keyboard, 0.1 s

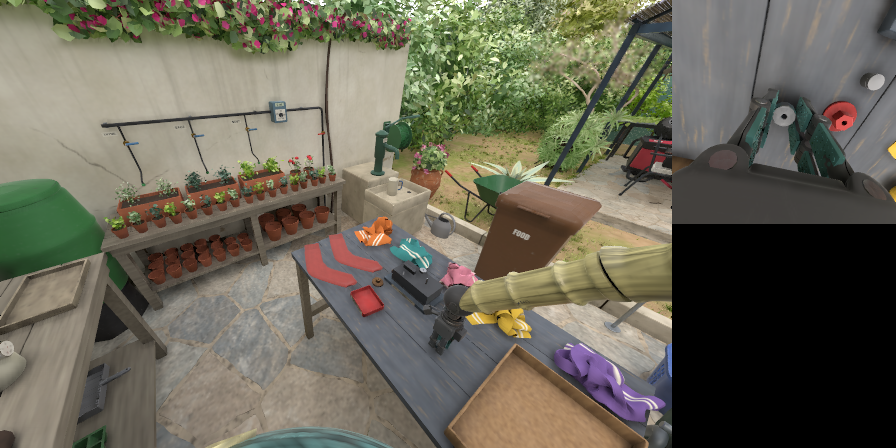R 360 778 412, 0 100 -1, 83 0 56, 26. Base. Camera 811, 0 56 83, 100 0 0

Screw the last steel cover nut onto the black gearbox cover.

> a4 r14 w15 x6
